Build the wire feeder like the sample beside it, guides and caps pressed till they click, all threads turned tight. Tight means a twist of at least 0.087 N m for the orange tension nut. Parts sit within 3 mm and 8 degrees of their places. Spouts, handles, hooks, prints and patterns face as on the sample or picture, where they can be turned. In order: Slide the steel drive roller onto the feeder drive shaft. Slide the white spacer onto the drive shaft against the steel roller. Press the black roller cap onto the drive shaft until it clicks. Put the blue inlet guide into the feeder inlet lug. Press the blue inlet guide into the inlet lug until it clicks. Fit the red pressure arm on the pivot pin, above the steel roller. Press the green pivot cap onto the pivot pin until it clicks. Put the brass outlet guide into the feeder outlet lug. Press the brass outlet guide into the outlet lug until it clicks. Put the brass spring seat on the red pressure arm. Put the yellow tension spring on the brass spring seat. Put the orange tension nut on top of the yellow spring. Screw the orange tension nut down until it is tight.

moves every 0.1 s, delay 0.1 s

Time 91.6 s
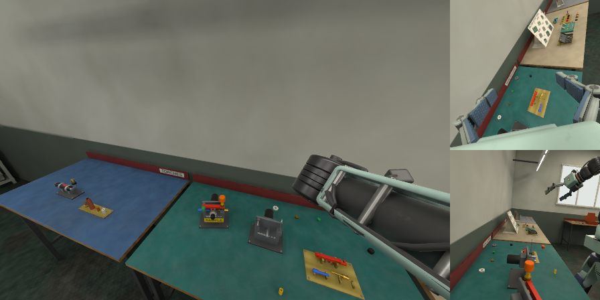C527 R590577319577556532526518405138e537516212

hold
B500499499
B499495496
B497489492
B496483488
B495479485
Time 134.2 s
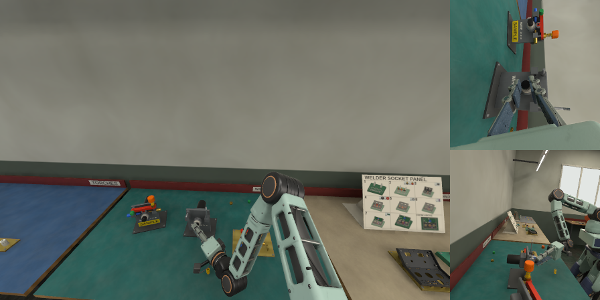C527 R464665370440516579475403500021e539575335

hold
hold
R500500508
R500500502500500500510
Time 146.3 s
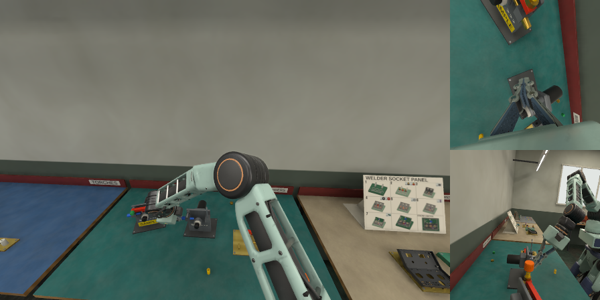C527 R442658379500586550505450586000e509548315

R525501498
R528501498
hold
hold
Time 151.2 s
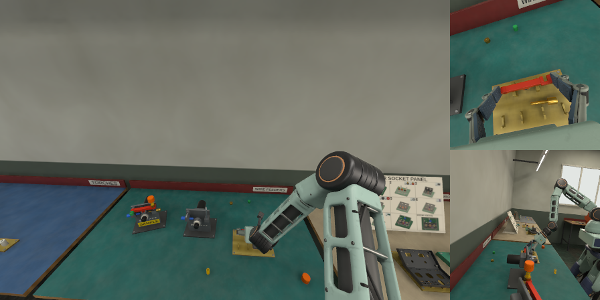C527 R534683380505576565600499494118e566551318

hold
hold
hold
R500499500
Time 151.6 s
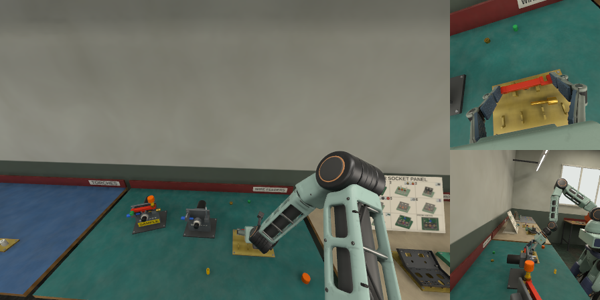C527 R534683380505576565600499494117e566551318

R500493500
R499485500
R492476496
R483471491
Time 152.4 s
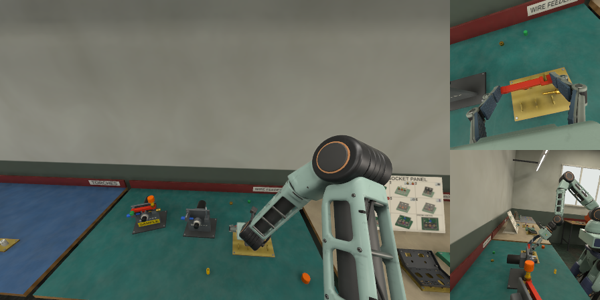C527 R522669373504576565600499494117e556538311

R454488483
R453488486
R454487491
R452487494
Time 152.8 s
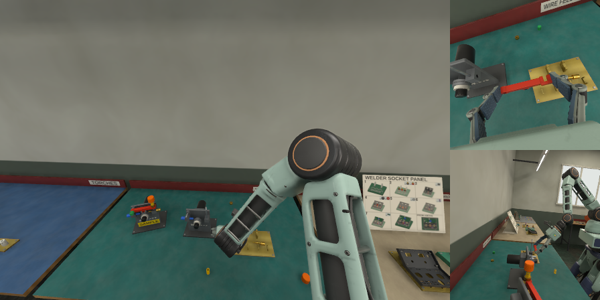C527 R502664366505576565600499494117e542535310

R452487498
R452487501
R452486502500499501500
R454487504
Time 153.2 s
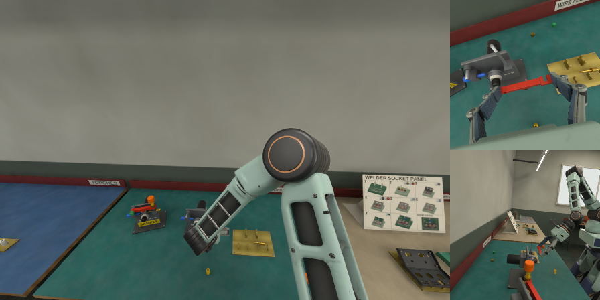C527 R481658364505576564600499494117e530535309

R465490511
R476493517
R488496517501500501500
R497499513
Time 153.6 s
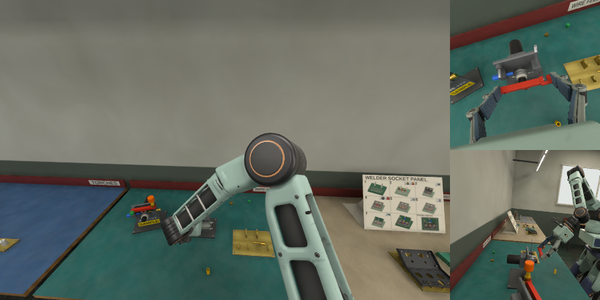C527 R465653368504577564600499495117e522537311

R501500507
hold
hold
hold
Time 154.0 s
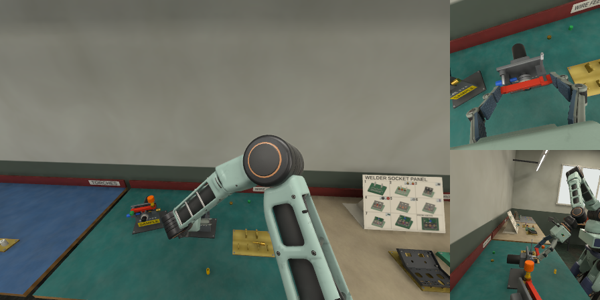C527 R464653372503576565600500494117e522539312

hold
R499498502500500498500
R499497503500500497500
R499499504500500497500
R501500505501500499500
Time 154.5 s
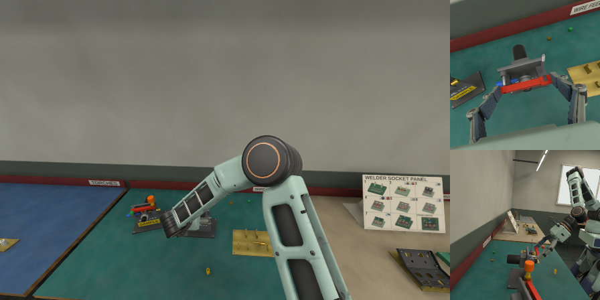C527 R464653373505576565600498494117e522539312

R501500505
R501500505
R500500506
R500500506
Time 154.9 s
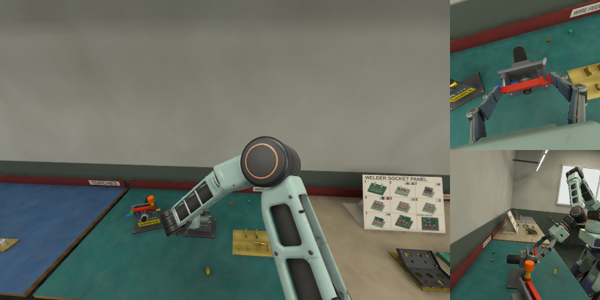C527 R464653375506575565600497495117e521539313

R500500505
R500500505
R500500506
R500500506
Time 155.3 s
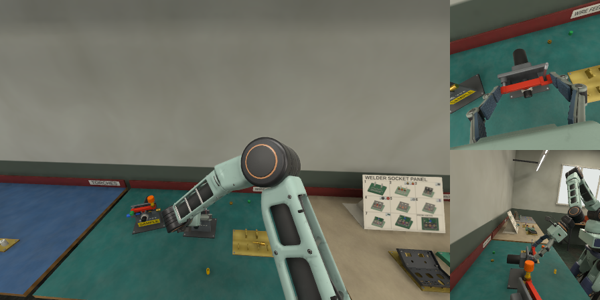C527 R464653377506576565600497494117e522540313

R500500505500500501500
R500501504500500502500
R500501503
hold
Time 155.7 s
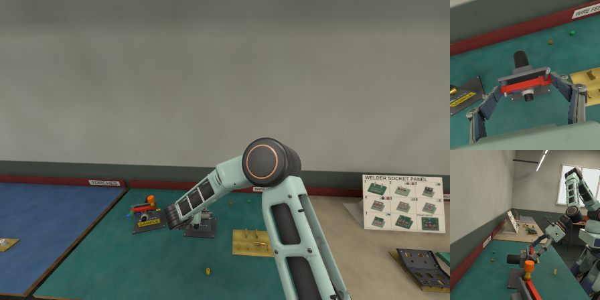C527 R464653379505576565600499494117e522541314

hold
R500500501500501500510
hold
hold
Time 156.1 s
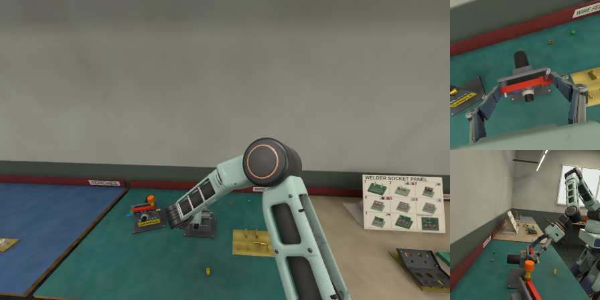C527 R464653380505576565600499494122e523541314

hold
R500498497500499500500
R500493493500498500500
R504485493500496500500
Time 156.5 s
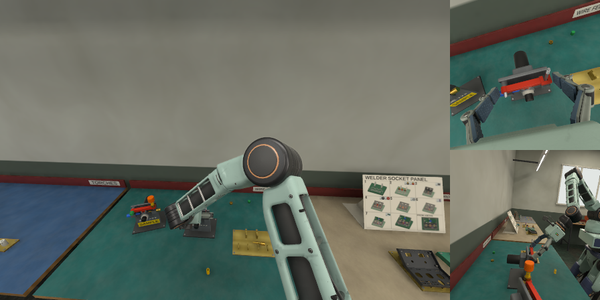C527 R464652379504576565600499495127e523540314

R511477498500494500500
R519477509499493500500
R526483524499494500500e528490493
R531491534500495500460
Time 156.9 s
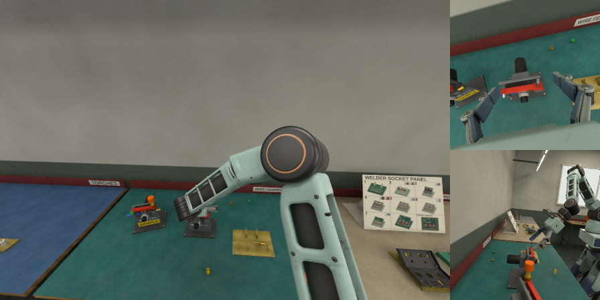C527 R470643381498576565600499504127e529533308

R533497536500494501460
R535501533500494501460
R538505532500495500460
R538509530500494500460
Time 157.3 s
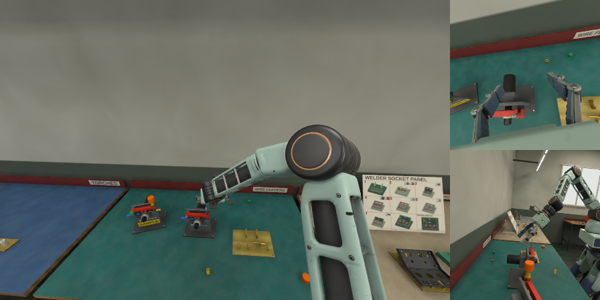C527 R485642396492576564599499512101e541533308

R538512528500494500460
R538514526501495500460
R538516524501495500466
R538517524500494500500
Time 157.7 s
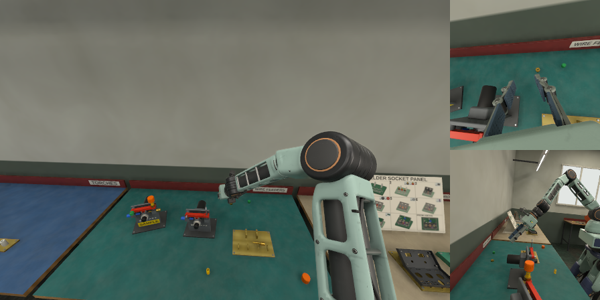C527 R502648408487576564598499521043e551537311

R538519524500494500500
R538520524500495500500e517518510
R536519521500495500500e517519510
R534518521501495500500e532528509
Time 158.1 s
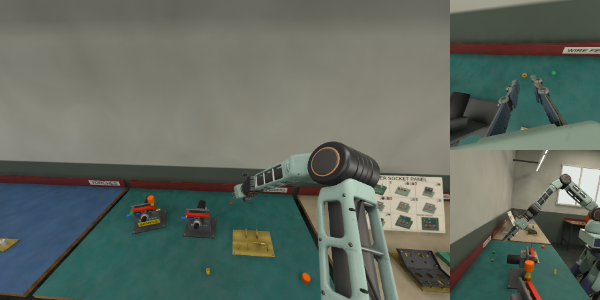C527 R518657419482576562596499529031e559544315

R534518522501495500500e551541507
R536519522500495500500e557551504
R534519522500494500500
R530522521501494500500
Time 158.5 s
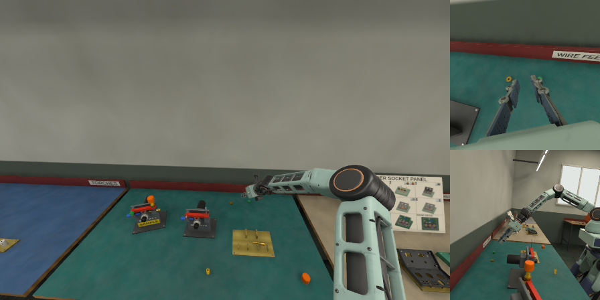C527 R533665428477576560593500536031e578561318

R521525517501494500500
R511525513501495500500
R503519508501496500500
R499512504
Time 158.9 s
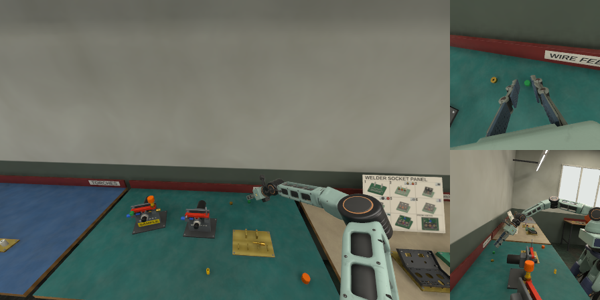C527 R541676435471576558590501544031e590585319

R499505502
hold
hold
hold
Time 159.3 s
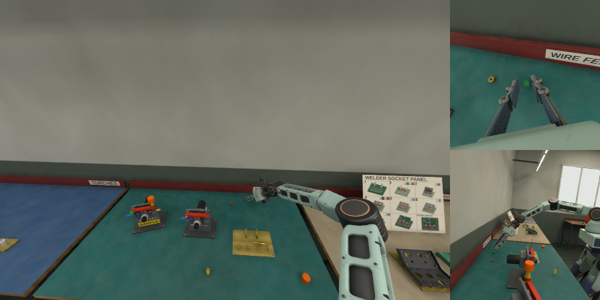C527 R541678436471576558589500545031e590589320

hold
R498505502
R497510504
R497514505
R498515506
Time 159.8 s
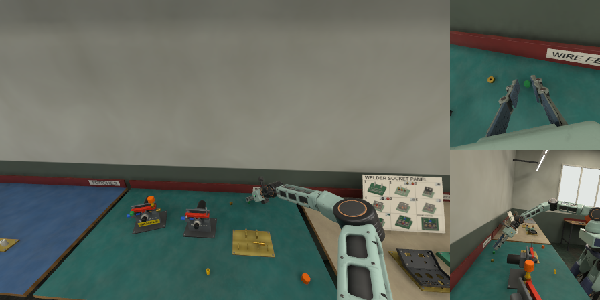C527 R540680436471576558589500545031e589590321

R498513505
R498509504
R499505502500500499500
hold
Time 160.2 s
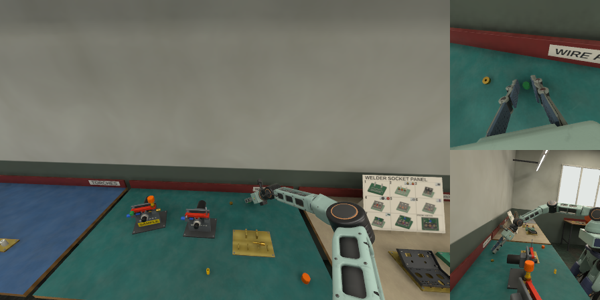C527 R539685439471576558589500545031e587596323

R500499500500500500500
R500499500500500500476
hold
R500500500
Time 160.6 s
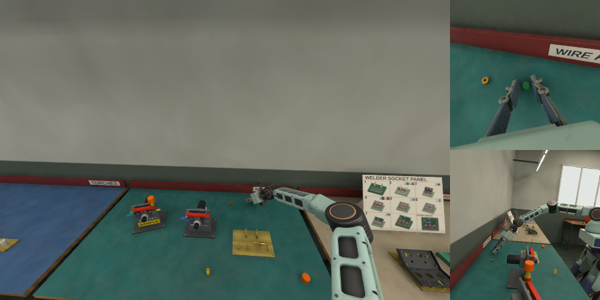C527 R539686439471576558589500545031e586596323

hold
hold
hold
hold
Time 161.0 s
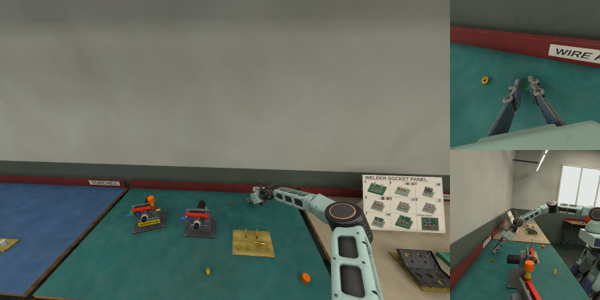C527 R539686439471576558589499545017e586595323

hold
hold
hold
R500499500
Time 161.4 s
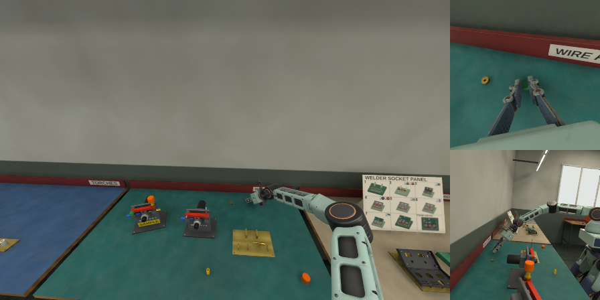C527 R539686439471576558589500545017e586595323

R500494500502498499500
R499488499504496496500
R497481494506493493500
R493478489507491491500
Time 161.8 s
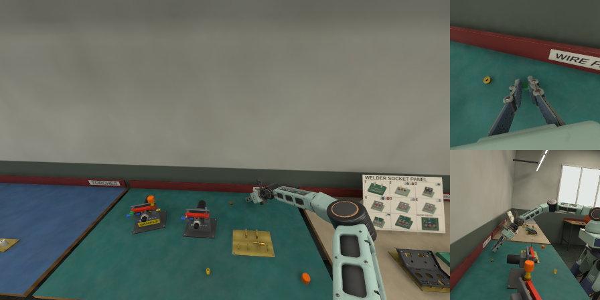C527 R539682438472575560587494548017e587593322

R492484487507492492500
R492494487504495494500
R492499487503496496500e483472502
R491499486502496496500e493483498
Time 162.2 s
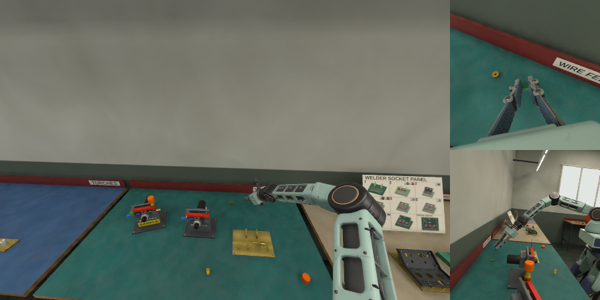C527 R536676433474572564580480556017e583577322

R491500485502497497500e508498494
R491500483503496496500e522511490
R483499473506493493500e532520485
R476497463509490490500e534524482
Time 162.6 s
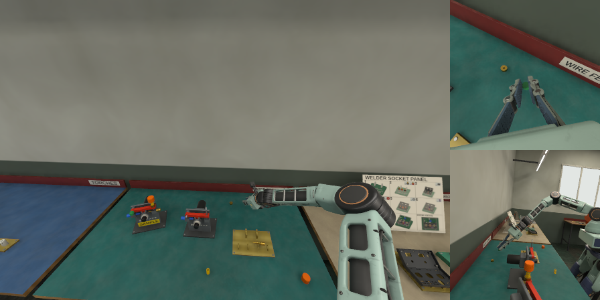C527 R531676425474571566575472560017e586575319

R472495459512489489500e529524483
R472497457511488489500e520519487
R472498457510488489500e512515492
R472498457510488488500
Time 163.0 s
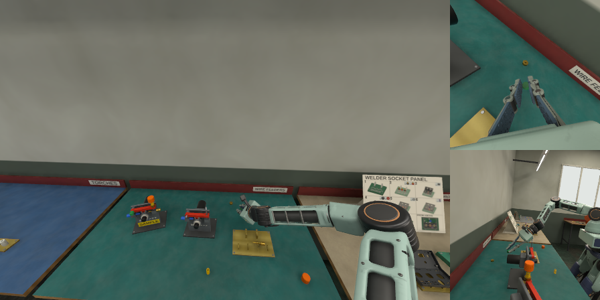C527 R520675407475564572559451564017e598584312

R471497459511489488500
R471498460510489489500
R471498462510489489500
R470497464510489488500
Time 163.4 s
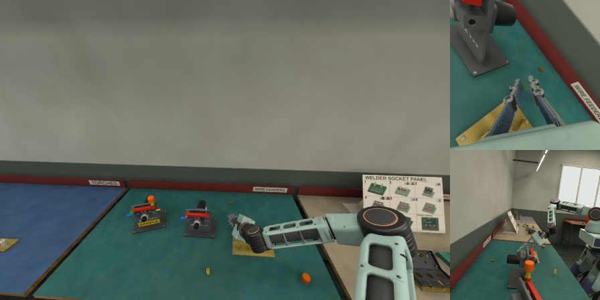C527 R507673389473556578537432563017e599589312

R468497465510489488500
R468496468510489489500
R466494469510489489500
R464494472510489488500e468506522
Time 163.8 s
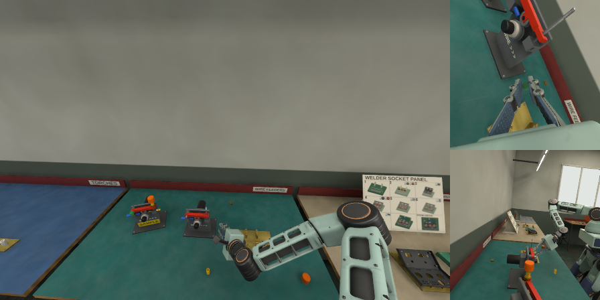C527 R493671374469549581514418555017e591591319

R462493475510489488500e461504523
R461492477510489488500e456500523
R461491480510489489500e456500519
R461489483510489489500
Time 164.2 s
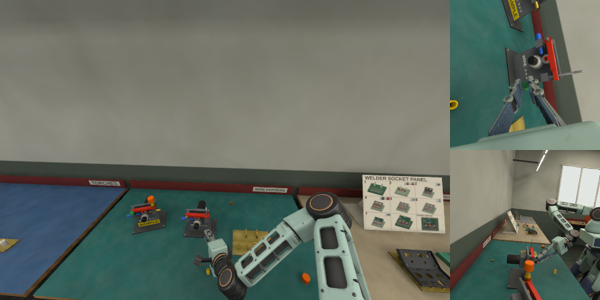C527 R477668363463542583490410541017e575592329

R461485487510489488500
R463482492510490489500
R465477500510489489500
R469474509510489489500
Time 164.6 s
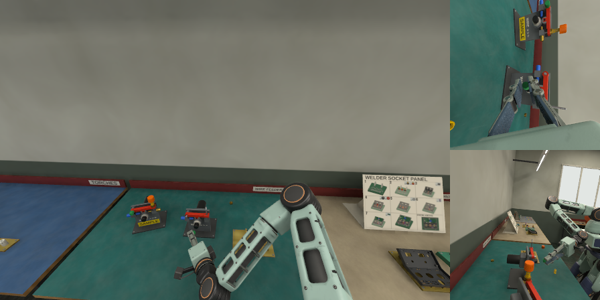C527 R460661357456536582469408524017e556587335

R479480518509490490500
R490489522508491491500
R498496519506493493500
R502499512504496496500
